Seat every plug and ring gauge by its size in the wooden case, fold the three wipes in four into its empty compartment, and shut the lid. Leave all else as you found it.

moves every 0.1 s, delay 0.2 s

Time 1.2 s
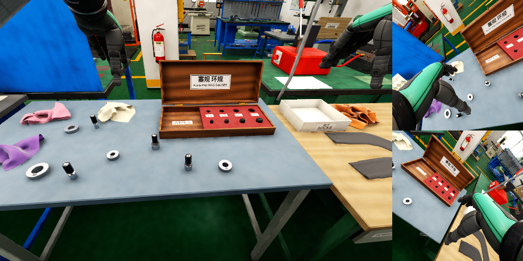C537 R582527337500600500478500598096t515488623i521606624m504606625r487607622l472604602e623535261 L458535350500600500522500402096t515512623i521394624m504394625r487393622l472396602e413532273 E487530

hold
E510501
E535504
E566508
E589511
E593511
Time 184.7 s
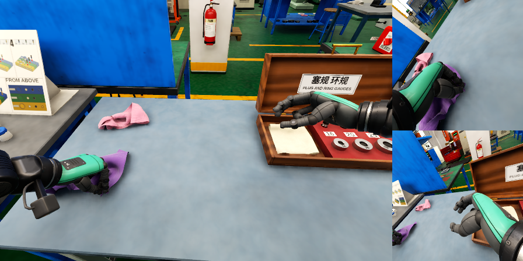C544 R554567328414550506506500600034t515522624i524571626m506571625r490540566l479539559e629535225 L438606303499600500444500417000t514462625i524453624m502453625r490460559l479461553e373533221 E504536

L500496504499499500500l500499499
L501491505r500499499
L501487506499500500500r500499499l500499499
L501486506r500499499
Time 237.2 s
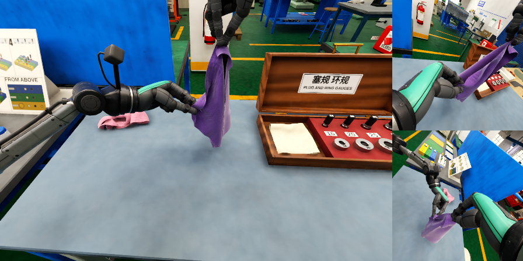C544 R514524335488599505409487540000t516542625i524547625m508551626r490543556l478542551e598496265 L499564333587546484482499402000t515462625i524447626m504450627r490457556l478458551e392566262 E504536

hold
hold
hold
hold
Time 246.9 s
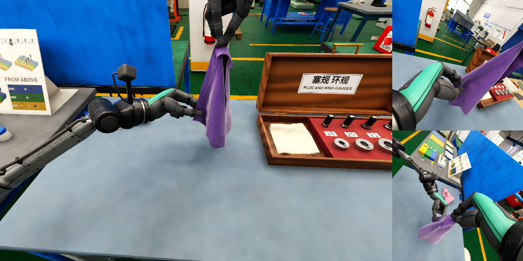C544 R514524335488599505409487540000t516542625i524547625m508551626r490543556l478542551e598496265 L503569338592538494493500400002t515462624i523445625m506445625r490460565l479461559e395571261 E504536

Lm500499500
L500500500
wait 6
L499500500
L497501500
L496501500
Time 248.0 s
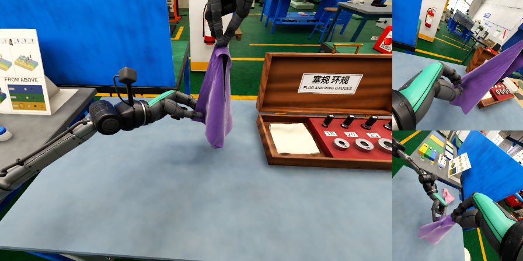C544 R514524335488599505409487540000t516542625i524547625m508551626r490543556l478542551e598496265 L503570337592538494493500400004t515463624i523443625m506444625r490460566l479461560e395572261 E504536

L497501500
L498501500
hold
hold
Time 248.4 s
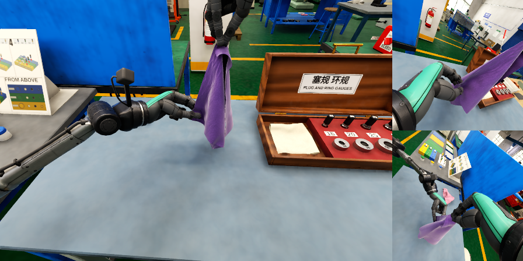C544 R514524335488599505409487540000t516542625i524547625m508551626r490543556l478542551e598496265 L502571338592538494493500400004t515463624i523443625m506444625r490460566l479461560e394571260 E504536

hold
Lt500498501i500502501m500504500
Lt500496501i500504501m500505500
Lt500495500i500505500m500505500
Lt500493500i500507499m500505500
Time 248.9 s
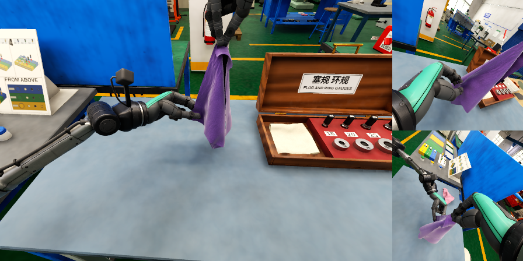C544 R514524335488599505409487540000t516542625i524547625m508551626r490543556l478542551e598496265 L501571338592538494493500400004t515462624i523444625m506445625r490460566l479461560e394571260 E504536

Li500507498m500506499
Lt501492499
Lt501488496i498506498m499508496r500500499l500500499
Lt502481494i497508497m498511495r500500497l500500498
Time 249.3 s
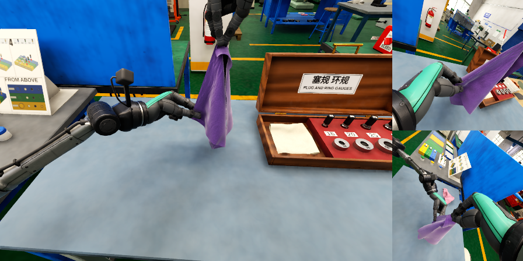C544 R514524335488599505409487540000t516542625i524547625m508551626r490543556l478542551e598496265 L501571338592538494493500400000t514460626i524449626m507448627r490460566l479461560e394571260 E504536

Lt502476491i496511496m498513493l501500497
Lt503476491r500500497
Lr500500497l501499497
hold
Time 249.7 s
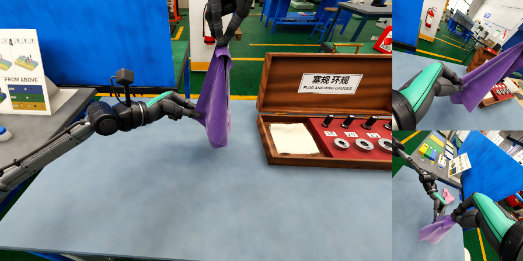C544 R514524335488599505409487540000t516542625i524547625m508551626r490543556l478542551e598496265 L502571338592538494493500400000t514459626i524451625m505450627r491460564l479461558e394571260 E504536

Lr500500497l500500498
Lr499500497l500500498
Ll500500498
L499499500r500499498l500499498
R501499499 L498499499501500501500
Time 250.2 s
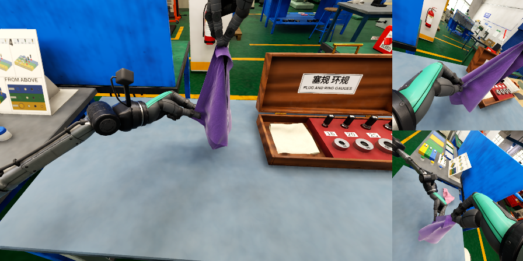C544 R514524335488599505409487540000t516542625i524547625m508551626r490543556l478542551e598496265 L502571338592538494493500400000t514459626i524451625m505450627r490460559l479461554e394571260 E504536

R502499498 L496498498502500503500r500499499l500499499
R503499497 L495496497502501505500r499499499l500499499
R504499496 L493495497502501506500
R505500495500500499500 L492495497503501507500r500499499l500499499
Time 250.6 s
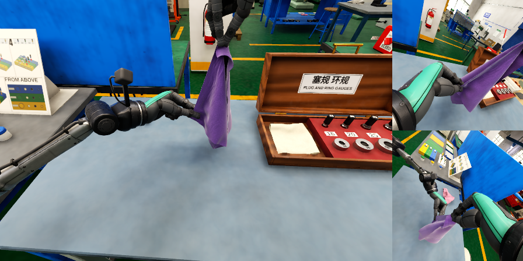C544 R515524335488599505409487540000t516542625i524547625m508551626r490543556l478542551e599496265 L501571337591540494493501400000t514459626i524451625m505450627r490459557l479459552e393570260 E504536

R505500495 L492494496504501507500r500498499
R505500495499500499500 L491493495504501508500
R505501495499499499500 L490491495504501509500
R506502494499499499500 L489491495504501510500
